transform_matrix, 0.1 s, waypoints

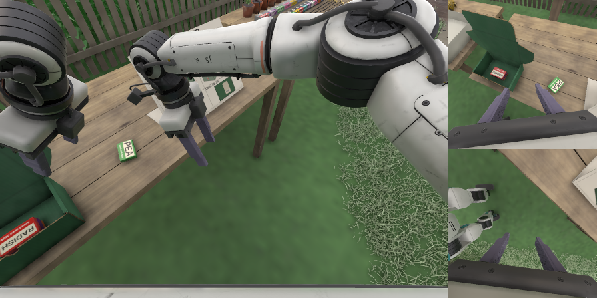R 458 49 949, -5 -27 -96, 98 -19 0, 71. L 374 336 1047, 10 51 -85, 98 -18 0, 71. Base. Head 0 53. Camera 143 0 1362, 61 0 -79, 0 -100 0
right matrix: 0.181 0.982 -0.051 0.458 0.944 -0.188 -0.272 0.049 -0.276 0.001 -0.961 0.949; gripper: 0.071
left matrix: 0.154 0.983 0.097 0.374 0.839 -0.182 0.512 0.336 0.521 0.002 -0.854 1.047; gripper: 0.071
base: 0.000 0.000 0.000
head: 0.000 0.918

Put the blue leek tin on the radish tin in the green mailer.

right matrix: 0.176 0.983 -0.048 0.459 0.945 -0.182 -0.270 0.049 -0.274 0.002 -0.962 0.948
left matrix: 0.158 0.983 0.095 0.376 0.840 -0.184 0.510 0.334 0.519 -0.001 -0.855 1.047
base: 0.025 0.000 -0.025
head: -0.003 0.918
